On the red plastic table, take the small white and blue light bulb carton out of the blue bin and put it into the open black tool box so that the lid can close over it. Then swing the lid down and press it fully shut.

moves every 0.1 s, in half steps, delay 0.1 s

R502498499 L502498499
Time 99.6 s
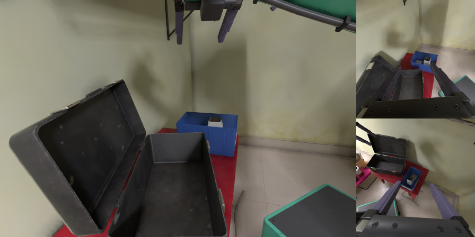C521 R588474440427568498495498600080e684482442 L510499363496554584600501504080e574499295

L504506505
L507518515498502501500
L512536531494506502500
L517558548491510502500
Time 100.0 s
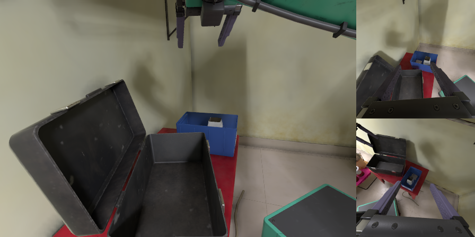C521 R588474440427568498495498600080e684482442 L510502365497555584600501503080e574500296

L521574559490512500500
L524580565488514501500
L525584567487514503500
L525584570487512503500
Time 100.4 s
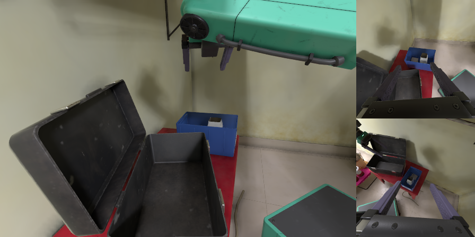C521 R588474440427568498495498600080e684482442 L515519379504562579600502493080e573502298

L525584570488512501500
L523584568488514501500
L524586565488514501500
L522584567487512503500
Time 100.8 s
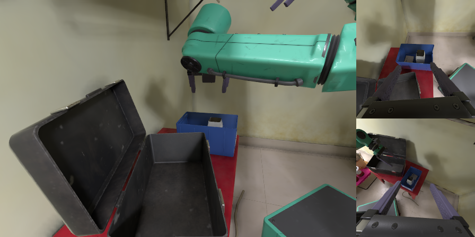C521 R588474440427568498495498600080e684482442 L520537394511568572599502483080e568505303

L523584568487512503500e467522549
L523584568488512501500e471524556
L521582565488512501500e473522559
L520576561488512501500
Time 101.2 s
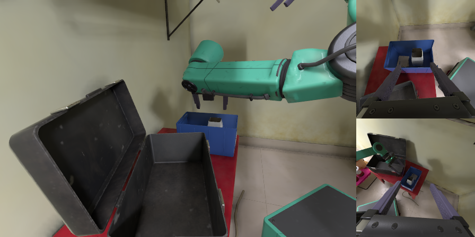C521 R588474440427568498495498600080e684482442 L525558411518575563596500472080e559511316

L516560549491510502500
L510540533494506502500
L507520515497502502500
L502508506
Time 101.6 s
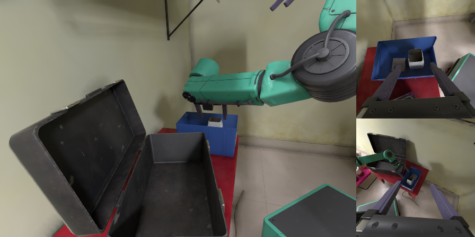C521 R588474440427568498495498600080e684482442 L528568418521579558594500467080e557513324

L501502502
hold
hold
hold
hold
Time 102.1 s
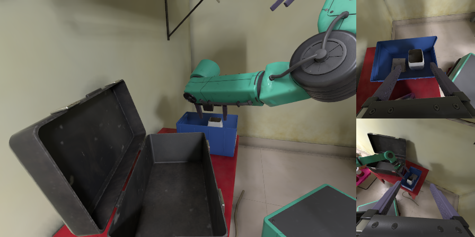C521 R588474440427568498495498600080e684482442 L528569419520579558594500467080e556513325

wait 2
L502496499
hold
L500498497
hold
L503500500
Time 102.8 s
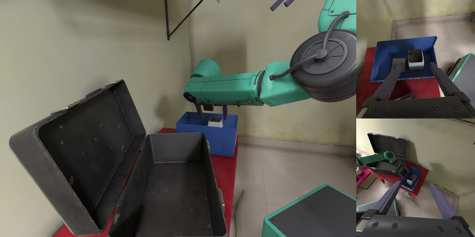C521 R588474440427568498495498600080e684482442 L528568419520579558594500467080e557513325

L505508506
L507520515
L511534527
L514546534
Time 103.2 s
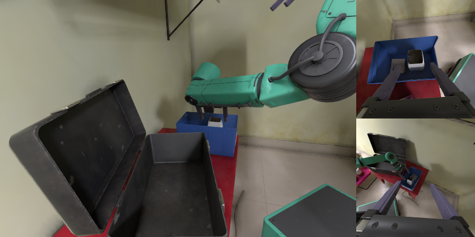C521 R588474440427568498495498600080e684482442 L529572421520579558594500467080e557513326

L515552539
L515552539
L512544534
L511536527e510508538
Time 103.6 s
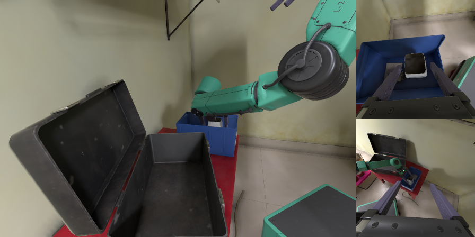C521 R588474440427568498495498600080e684482442 L532583430521579558594500467080e558516335

L508524517e510506528
L505512509
hold
hold
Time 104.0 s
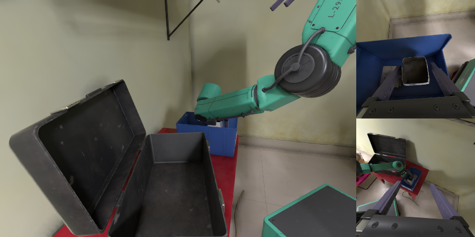C521 R588474440427568498495498600080e684482442 L534588433520579558594500467080e559517342

hold
L500500500500500500479
hold
L502498499
hold
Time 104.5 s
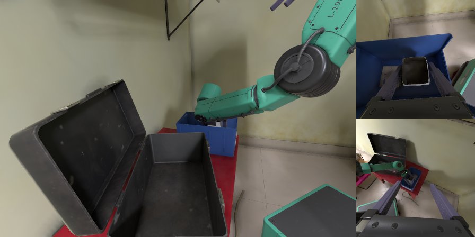C521 R588474440427568498495498600080e684482442 L534588433520579558594500467061e559517342

L500498497500500500496
L500498500
L500498500
hold
hold
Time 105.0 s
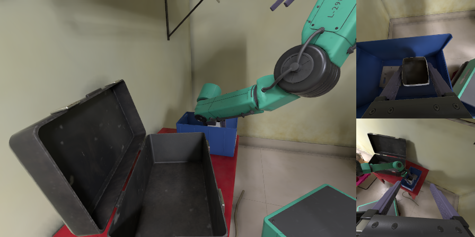C521 R588474440427568498495498600080e684482442 L533588433521579558594500467061e559517342

L502484499
L502470499
L502448499
L500426500
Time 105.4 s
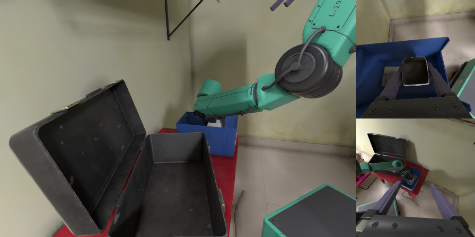C521 R588474440427568498495498600080e684482442 L534584433520579558594500467061e559517340

L499412496e485492478
L496408495e484492480
L489408486500500500500e481488479
L480412475500496500500
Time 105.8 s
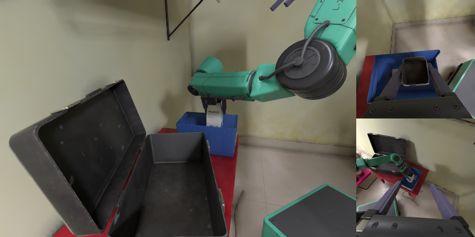C521 R588474440427568498495498600080e684482442 L533565432520579558595500467061e556515335

L466432460499488498500
L453452448500478497500
L439474436502466499500
L432490426500458500500e527496451
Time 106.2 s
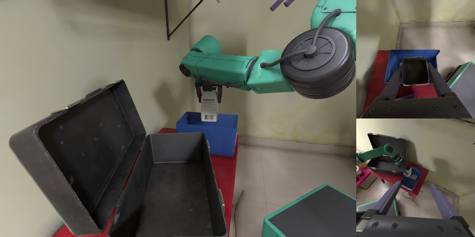C521 R588474440427568498495498600080e684482442 L524552423513579560598500479061e553512327

L428498422500452500500e534500456
L426500423498450501500e535498460
L427500420498452501500e532496467
L427500420500452500500
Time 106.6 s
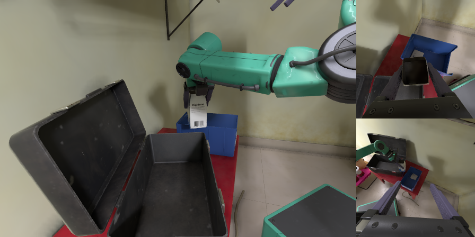C521 R588474440427568498495498600080e684482442 L508552407492579561599500514061e559511316

L426500419500450500500
L427500417498450501500
L431500422500454503500
L439500429498458501500e516504498
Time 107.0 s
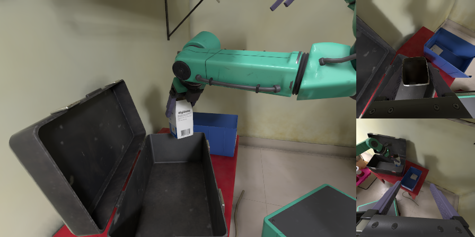C521 R588474440427568498495498600080e684482442 L493552389471579554588499548061e565510311

L455500446498468501500
L473500465500480500500
L486500483500490500500
L495498494500496500500
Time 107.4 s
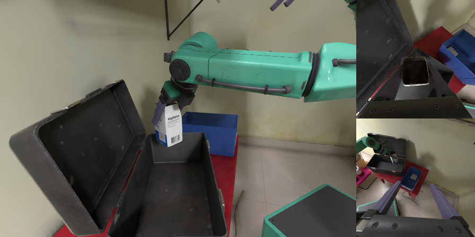C521 R588474440427568498495498600080e684482442 L484552380461579547577500564061e567510311

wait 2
L502498499
hold
L502502499
L502514499
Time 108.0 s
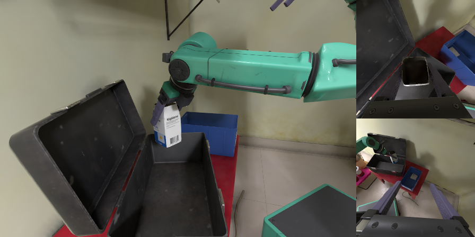C521 R588474440427568498495498600080e684482442 L483553379460579547576500565061e567510311

L503532500
L502556499
L502574499
L502580499
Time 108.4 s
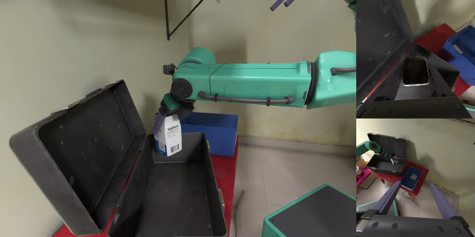C521 R588474440427568498495498600080e684482442 L483562379461579547576500565061e568511312

L502578499
L502574499e505514526
L503568498
L503556498
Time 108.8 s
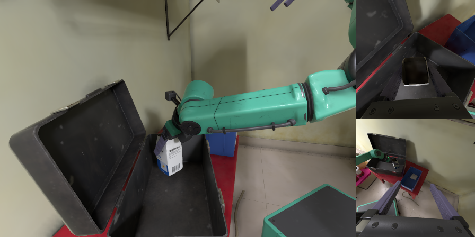C521 R588474440427568498495498600080e684482442 L483579379461579547576499565061e568514317

L502542499
L502526499
L502514499
hold
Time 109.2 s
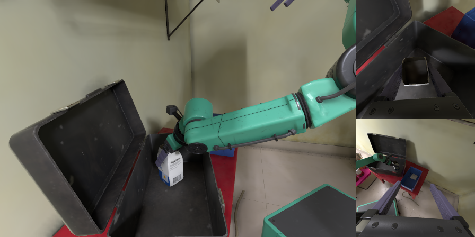C521 R588474440427568498495498600080e684482442 L484588379460579547576500565061e568515320

hold
hold
L502498499500500500519
hold
hold
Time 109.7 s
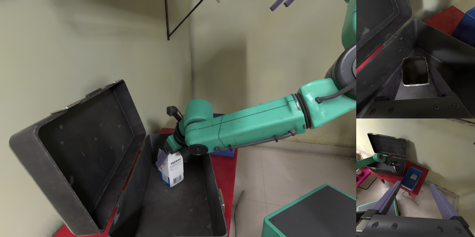C521 R588474440427568498495498600080e684482442 L484588379461579547576500565064e568515321

hold
hold
L500498500
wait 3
R502496499 L502494499
R502486499e500488500 L502484499e504488502
R503470498e502472499 L502472499e502472503
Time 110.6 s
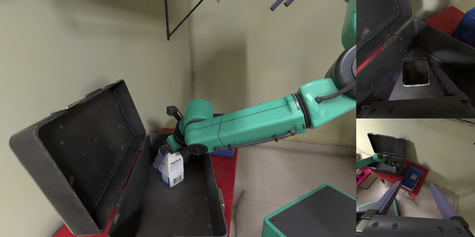C521 R588474440427568498495498600080e684482442 L484588379460579547576500565080e568515320

R503458498e500460500 L500458500e500460500
R502448499e497454502 L502448499e501458494
R502448499e495454504 L502448499e502458496
R502456499e498458501 L500454500e502458499
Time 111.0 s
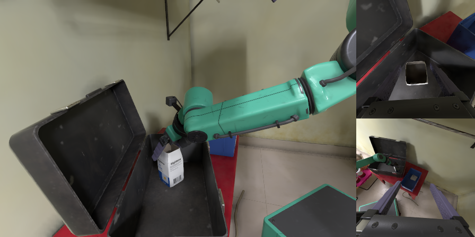C521 R588465440427568498495498600080e684474442 L484579379460579547576500565080e568508320

R503460500e502462499 L500458500e500460500
R503460500e500462500 L502460499e500460500
R502460499e500462500 L502460499e500460500
R502460499e502462499 L502460499e501460502
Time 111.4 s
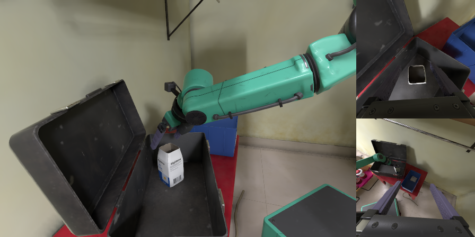C521 R588456440427568498495498600080e684465442 L483570379460579547576500565080e568499320

R502460499e502460499 L502460499e501460502
R502458499e500460500 L502458499e500458500
R503458498e500460500 L500458500e500458500
R503464498e503464498 L500464500e500460503
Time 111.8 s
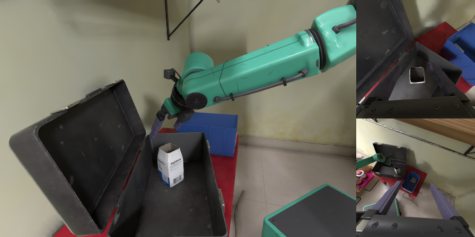C521 R588448440427568498495498600080e684456442 L484562379461579547576500565080e568490320

R502478499e506474495 L502478499e499470506
hold
hold
hold
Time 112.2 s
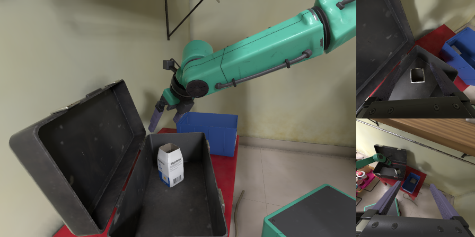C521 R588443440427568498495498600080e684451442 L484557379461579547576500565080e568484321

hold
R503498498 L497486490495504507500
L490474477489510511500
L481454459482520519500
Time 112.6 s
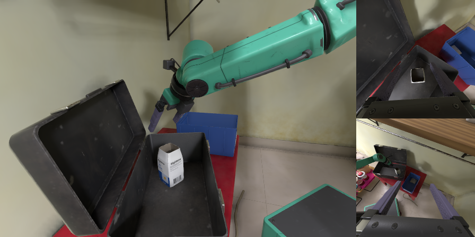C521 R588443440427568498495498600080e684451442 L483556378460579546577502564080e568484320

L474438444473528527500
L469428435469532532500
L467424432468534533500
L464424432468534533500
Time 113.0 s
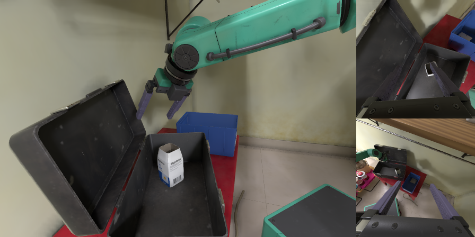C521 R588443439427568498495498600080e684451442 L478544367453579540584527546080e567478309

L462426436468532533500e492460455
L450438450471528528500e483468472
L438452467476524524500
L431468483481520520500
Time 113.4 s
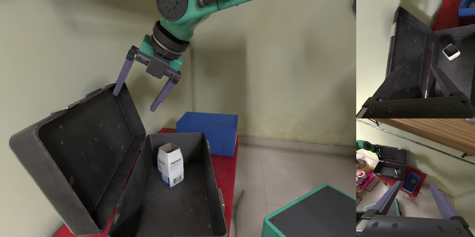C521 R588443439427568498495498600080e684451442 L467528354443575534581557513080e562468299

L428478493486514514500
L445486498490508510500
L469490499495504507500
L487494500498502504500
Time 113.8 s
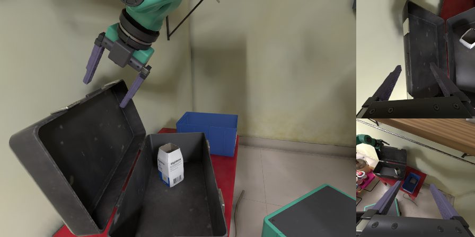C521 R588443440427568498495498600080e684451442 L454524352439572533576565499080e554466302

L496496498
hold
hold
hold
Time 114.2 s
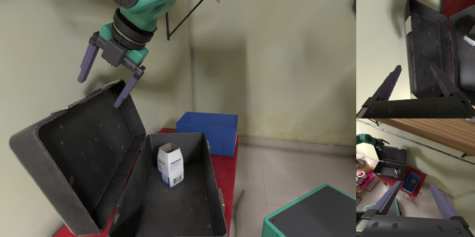C521 R588443439427568498495498600080e684451442 L452524352438572533575566498080e553466303

hold
hold
L503496500
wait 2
L494506499
L484518500
L472532500
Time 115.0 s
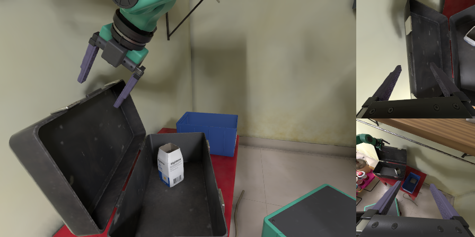C521 R588443439427568498495498600080e684451442 L451524353438572533575566498080e552466303

L464540500
L462542500
L469540499
L489526499
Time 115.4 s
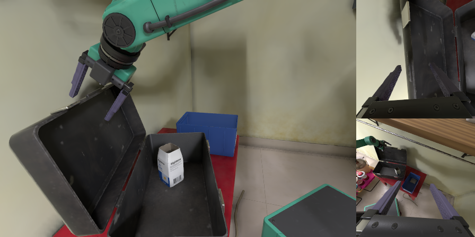C521 R588443440427568498495498600080e684451442 L444533353438572533575566498080e547469312

L509510498
L530494496
L546480497498500501492
L560474499e543492448
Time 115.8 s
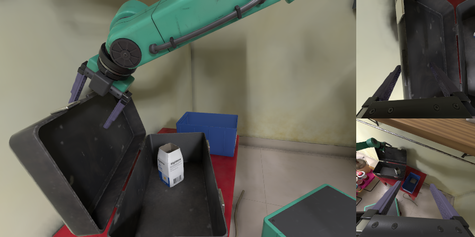C521 R588443440427568498495498600080e685451442 L444536353438571533575566498080e547470313

L570474498501500502484
L583482498501502502500
L592490497500502503500
L593498498500500503500
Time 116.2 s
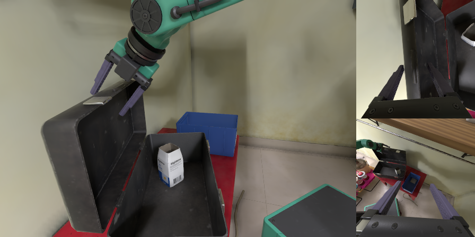C521 R588443439427568498495498600080e684451442 L458529352435569532573569498065e558468301

L593504498501500504500
L594514500501502507500
L593522498500502510500
L590534498500500513500
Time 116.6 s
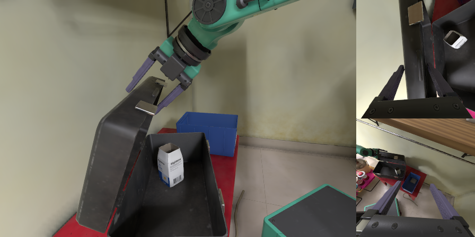C521 R588443440427568498495498600080e684451442 L478530352432566532569573498064e577469296

L583544498501500514508
L576550499502500516500
L567554498501500514516
L556556499500500513500
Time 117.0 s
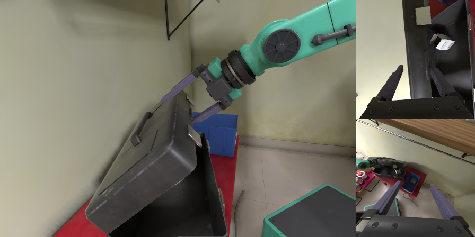C521 R588443440427568498495498600080e684451442 L497541351424557533559580499080e596470299

L546556500501502512500e502508509
L537552499502502509500e488508504
L529548498499500506500e486512508
L522544498
